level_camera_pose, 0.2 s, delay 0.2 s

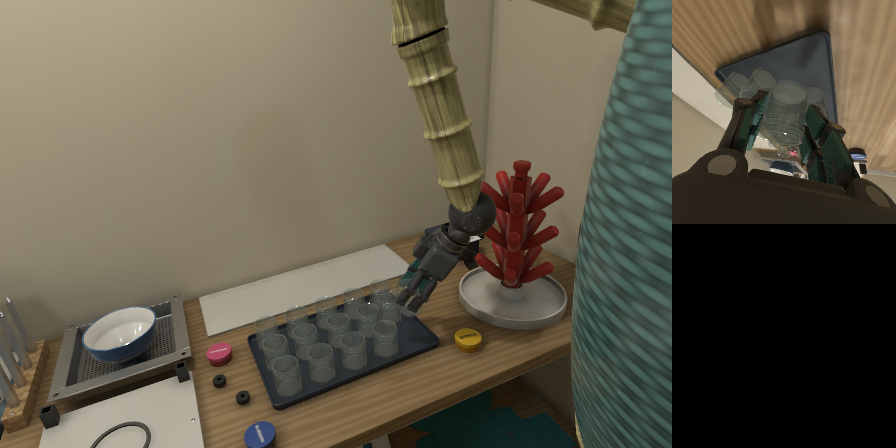R 110 545 796, -49 85 19, -24 7 -97, 50. Camera 673, -4 42 91, 100 9 0
R528636449451585519476507403050

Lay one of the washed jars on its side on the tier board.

R519625458475595519489517402041
